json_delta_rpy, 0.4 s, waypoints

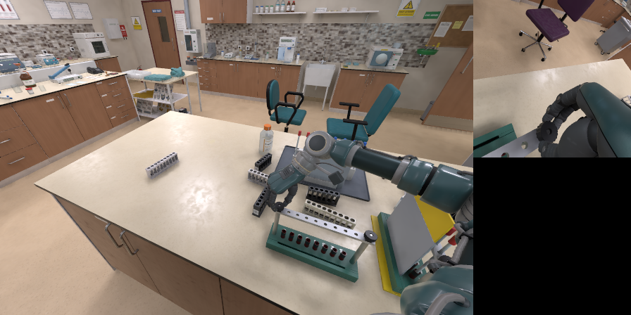R 417 -357 187, 0 -1 -100, 26 96 -1, 19, tips 14 28 124, 24 63 125, 6 62 125, -10 40 59, -21 41 54. Base. Head -29 35. Camera 130 -50 658, 71 -39 -58, -48 -88 0

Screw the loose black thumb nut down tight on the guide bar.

{"arm": {"position": {"x": -0.5, "y": -0.3, "z": 0.3}, "rotation": {"roll": 0.6, "pitch": -0.6, "yaw": -43.3}, "grip": 0.05, "thumb": {"thumb_x": 3.9, "thumb_y": 13.0, "thumb_z": -4.0}, "index": {"index_x": -0.9, "index_y": -4.8, "index_z": -1.3}, "middle": {"middle_x": -0.3, "middle_y": -5.4, "middle_z": -2.3}, "ring": {"ring_x": 0.0, "ring_y": 1.0, "ring_z": -2.5}, "little": {"little_x": 0.1, "little_y": 0.8, "little_z": -1.4}}, "head": {"pan": 0.1, "tilt": -0.1}}
